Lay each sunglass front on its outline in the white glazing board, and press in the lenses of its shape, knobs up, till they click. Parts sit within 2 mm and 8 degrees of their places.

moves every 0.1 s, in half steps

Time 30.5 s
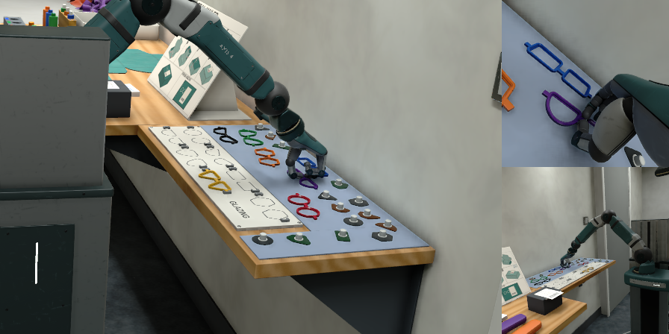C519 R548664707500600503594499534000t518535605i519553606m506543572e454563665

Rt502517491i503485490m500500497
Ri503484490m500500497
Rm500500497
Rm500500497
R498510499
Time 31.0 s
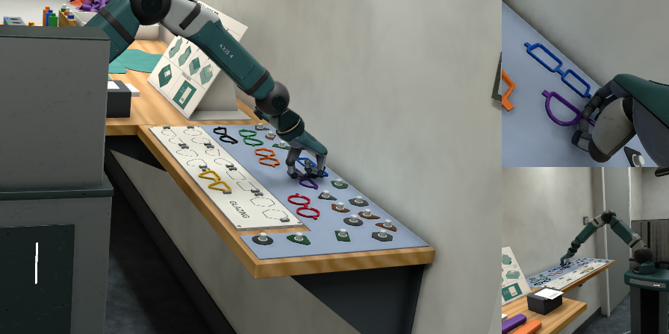C519 R548663707500600503594499534000t518535606i520553607m506543568e454563665

R498506499i503484489m500500497
R498502499
R498496499m500500497
R498486499
R500474500
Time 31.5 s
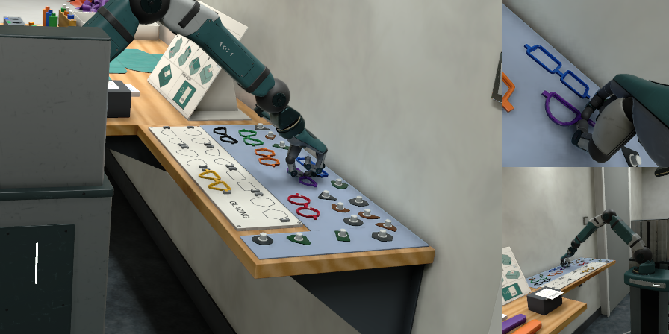C519 R548662707499600503594500534000t518535606i519552607m506544564e454562665

R496466500t502517489m500501499
R489462496
R471468490
R450480482502502501500
R429492474
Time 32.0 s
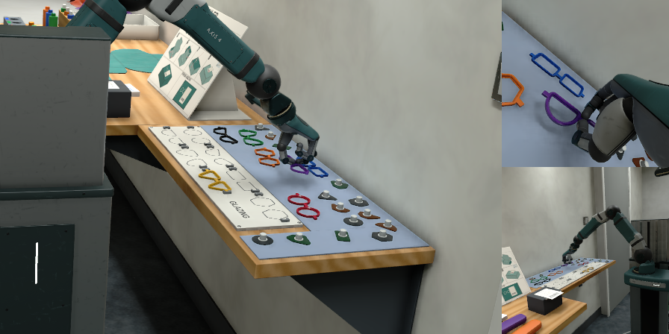C519 R540654704500600503594499533000t518535606i519552607m506544563e447556662

R412498468502502501500
R402500465502502501500
R399500463502502501500
R397500462501502503500
R399502463501502503500
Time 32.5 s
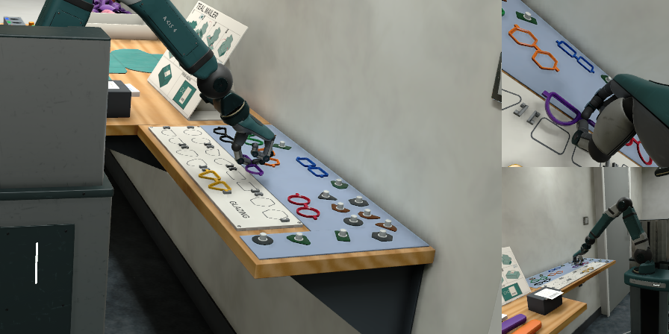C519 R514654695499600505595499531000t518535606i519552608m506544563e428546655

R405502464501502503500
R415500468501502503500
R433500476
R455500485
R476502493
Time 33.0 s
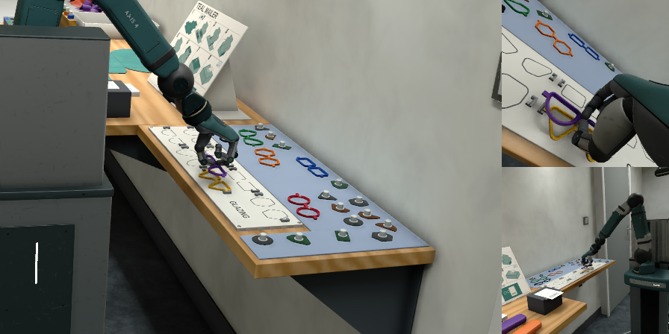C519 R496654688499600506595499530000t518535606i519552608m506544563e412542649

hold
hold
hold
B503500500
B511500500
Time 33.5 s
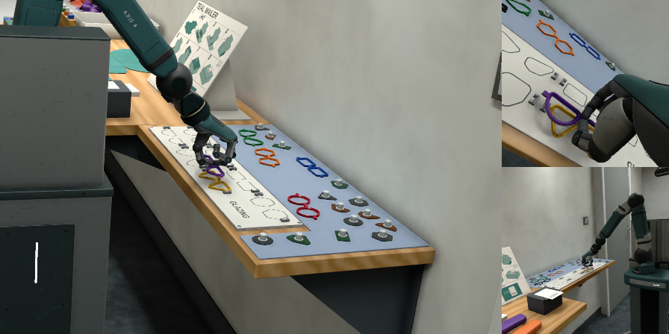C519 R495654688498600506595500530000t518535606i519552608m506544563e411541649

B523500500
B535500500
R499500502500502500500 B545500500
B554500500
B560500500
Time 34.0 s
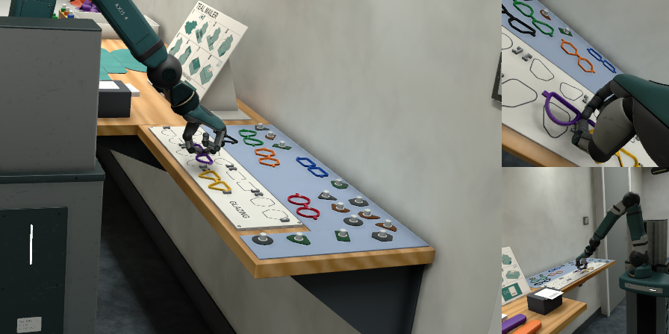C519 R488654710498600506595500530000t518535606i519552608m506544563e404541667

B565500500
B566500500
B565500500
B562500500
B557500500
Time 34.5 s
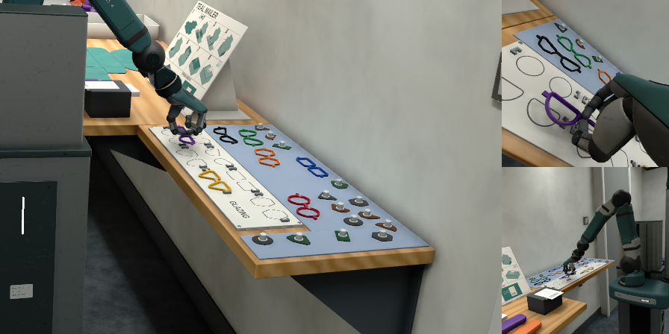C519 R475654742498600506595500530000t518535606i519552608m506544563e392541699

B549500500
B540500500
B529500500
B517500500
hold
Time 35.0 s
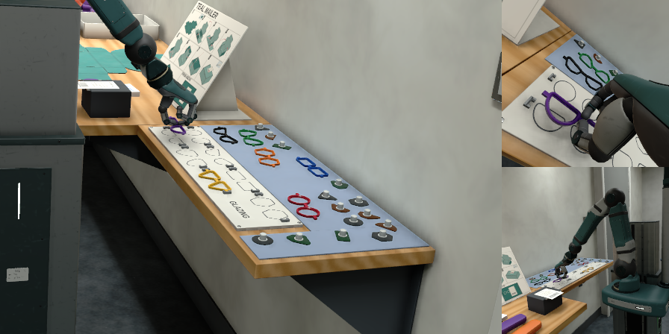C519 R470654757498600506595500530000t518535606i519552608m506544563e385541717

hold
hold
hold
R496506507498494499500
R494512510497490498500
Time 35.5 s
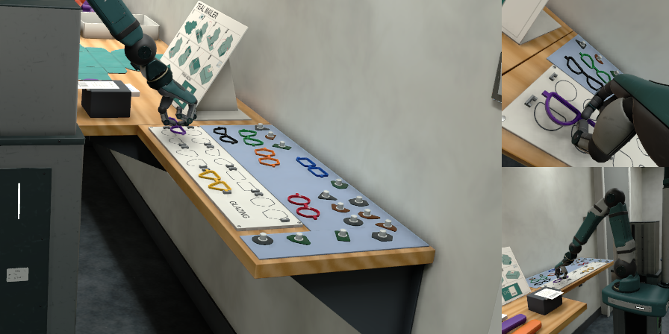C519 R469655757498600505595500532000t518535606i519552608m506544563e385542717

R497520510497490498500
R499526506
R499526502500498500500
R499520502
R500514500
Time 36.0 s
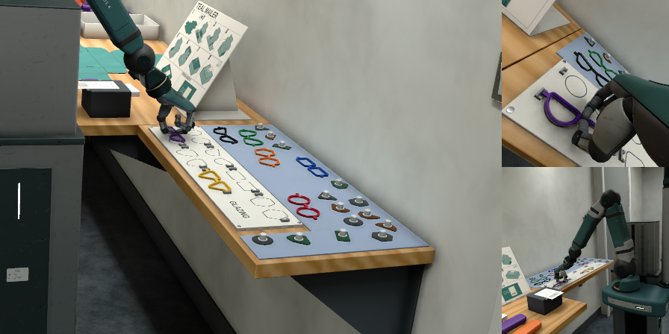C519 R469661758499600504594500535000t518535606i519552608m506544563e390542719

R500510500
R500508500
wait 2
Rt501513493i502488491
R500500500t500505498i501495498
Rt500499500i500501500
Rt500496500i499503500
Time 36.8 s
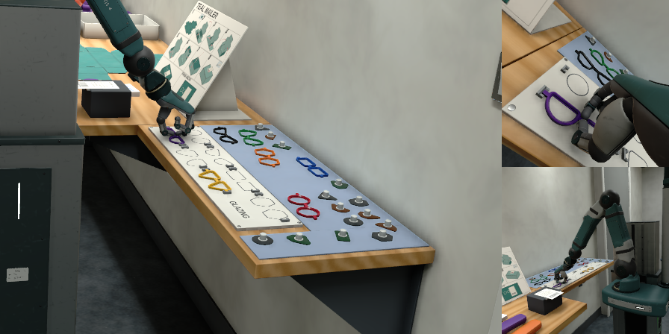C519 R469662758499600504594500535000t518535606i520552608m506544563e391543720

Rt500494501i499506500
Rt499491500i498514500m500499505
Rt499495500i498511500m500500506
Ri499507500m500500506
Rt500502500m500500506
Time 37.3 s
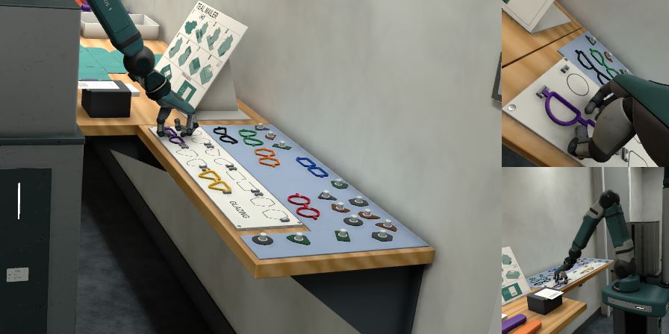C519 R469662758499600504594500535013t517527606i517565608m506544569e391543720

Rm500499505
R500492500t500502499i500498499
R500484500t501505498i501495498m500500499
R505472499t500501500i500500501m500500501
R513468498i500501501
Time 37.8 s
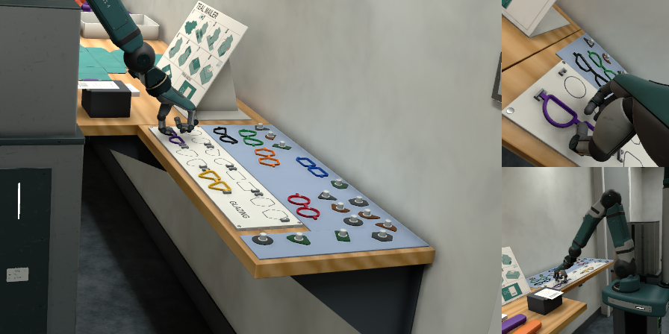C519 R469659758499600504594500535007t518531605i518563607m506543572e389542719

R529474494500504500500t500498501
R548486489500506500500i500499500
R573496487500510500500t500502499i500497499m500501499
R589500483500512500500t500501500i500499500m500501500
R598502480500512500500
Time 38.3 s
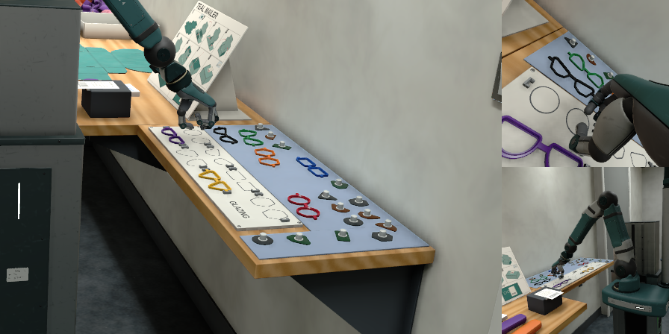C519 R484655756499600504596500529008t518530606i518563607m506544573e396544720

R598502480498510499500m500500501
R590500482498508499500
R576500482499508497500
R552500487
R531500491
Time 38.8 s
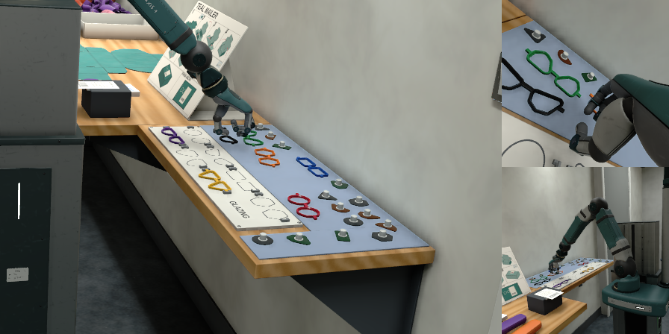C519 R505656752499600503598500522008t518530606i518563608m506544574e411549722

R515500495500502500500
hold
hold
hold
B504500500
